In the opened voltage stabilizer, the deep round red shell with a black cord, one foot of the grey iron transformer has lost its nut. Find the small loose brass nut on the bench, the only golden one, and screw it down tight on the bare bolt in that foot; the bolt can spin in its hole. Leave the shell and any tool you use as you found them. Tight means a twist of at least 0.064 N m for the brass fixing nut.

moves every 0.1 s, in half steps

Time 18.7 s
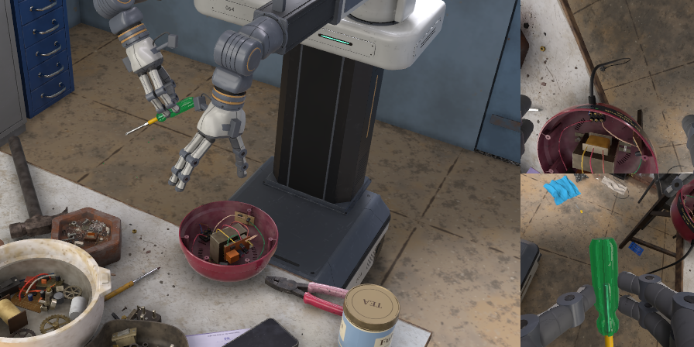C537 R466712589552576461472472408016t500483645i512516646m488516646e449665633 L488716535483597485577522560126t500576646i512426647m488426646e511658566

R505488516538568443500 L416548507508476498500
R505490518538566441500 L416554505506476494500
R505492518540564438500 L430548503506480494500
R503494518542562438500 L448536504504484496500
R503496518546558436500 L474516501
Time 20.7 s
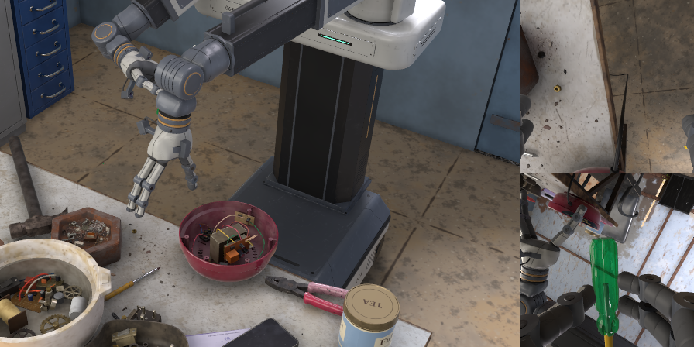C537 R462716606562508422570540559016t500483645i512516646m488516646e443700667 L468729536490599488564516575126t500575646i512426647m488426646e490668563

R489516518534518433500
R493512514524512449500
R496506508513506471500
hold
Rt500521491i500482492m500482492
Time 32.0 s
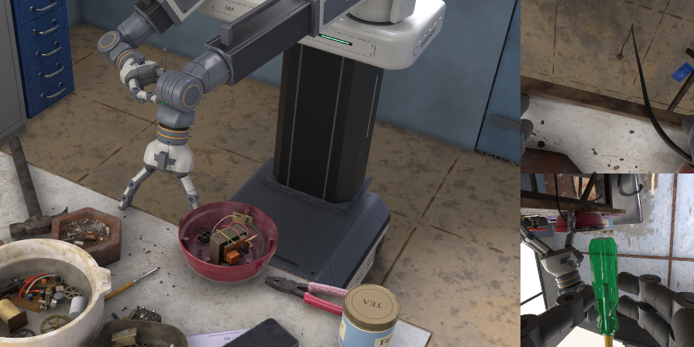C537 R460719608556500417583500556015t500483645i512515645m488515646e444706671 L466739535488595473596504471126t500576645i512425646m488426646e490678571

hold
Li500504502
L500498502
hold
L502500502
L502500504
L504500504
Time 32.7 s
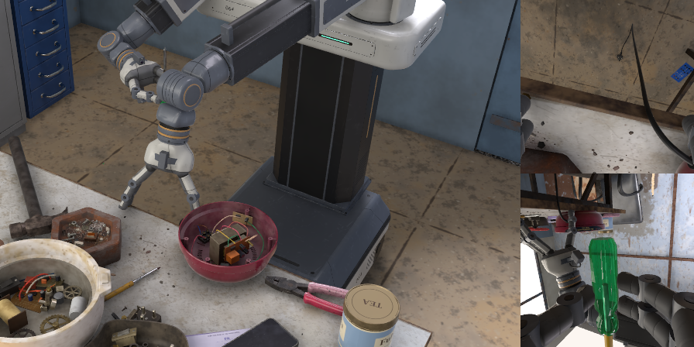C537 R460719608556500417583500556015t500483645i512515645m488515646e444706671 L467739536488595473596504471126t500576645i512426647m488426646e491678571

hold
L502496502
L502494502
L500488502i500504501
L500484502i500503501
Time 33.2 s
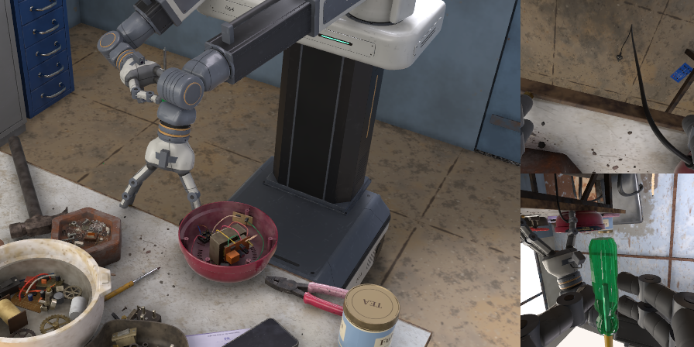C537 R460719608556500417583500556015t500483645i512515645m488515646e444706671 L467738536488596473596504471126t500576645i512428647m488426646e491677572

L502482502i500501500
Ri500485495m500484493 L504486506i500498499
L504490512i500497499
L505496516
L505498518
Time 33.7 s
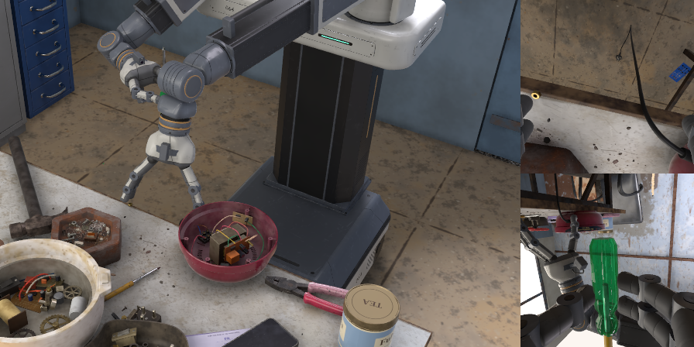C537 R460719608556500417583500556015t500483645i512515646m488515646e444706671 L467736538488596473596503471126t500576645i512427647m488426646e491675573

L505500518
L502500512
hold
hold
hold
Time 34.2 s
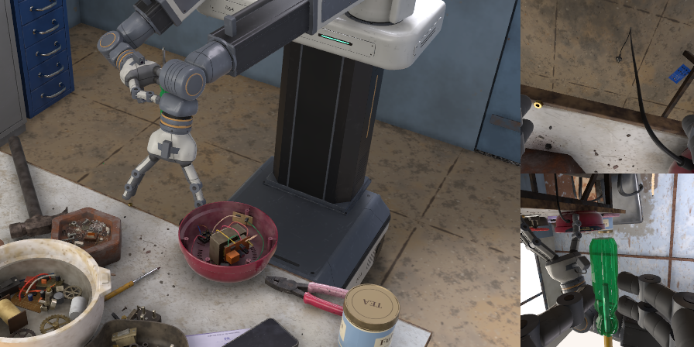C537 R460719608556500417583500556015t500483645i512515646m488515646e444706671 L468736540488596473596503471126t500576645i512426647m488426646e492675576

L502502500
L504508498
L504512496
L504510496
L504506498
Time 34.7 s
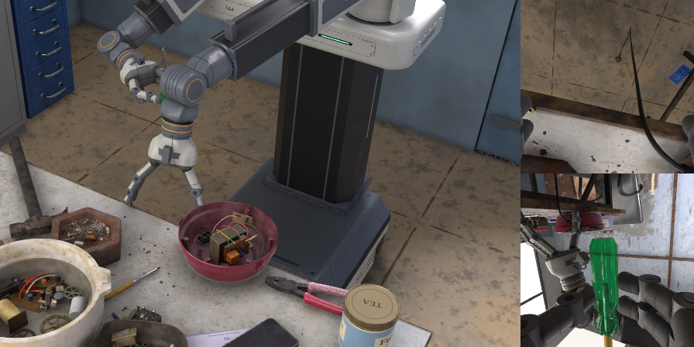C537 R460719608556500417583500556015t500483645i512515646m488515646e444706671 L468739539489596473596503471126t500576645i512426647m488426646e492677575

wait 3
L500498500
L500500500
L500504500
L500506498
L500508498
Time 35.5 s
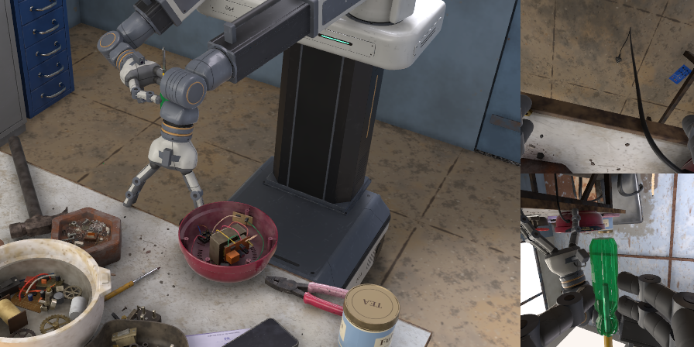C537 R460719608556500417583500556015t500483645i512515646m488515646e444706671 L468740539489596473596503471126t500576645i512426647m488426646e492679574

L500506498
L500506500
L500506500
L500508500
hold
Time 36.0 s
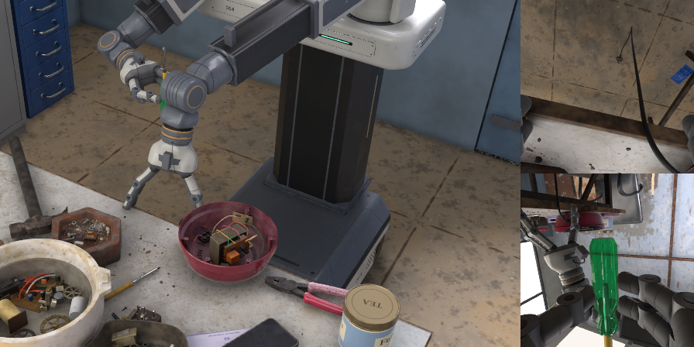C537 R460719608556500417583500556015t500483645i512515646m488515646e444706671 L468741538488595473596504471126t500576645i512426647m488425646e492680574

L500506500
L500506500m500501501
hold
L500504500500500496500m500502501
hold
hold
